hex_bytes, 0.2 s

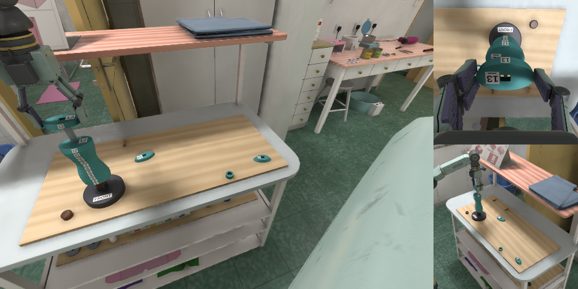R -363 243 385, -1 100 1, -94 -1 -35, 78. Base. Head -43 40. Camera 543, 0 64 76, 100 0 0

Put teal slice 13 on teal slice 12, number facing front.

7FE7FC86D800800800638800800800800800
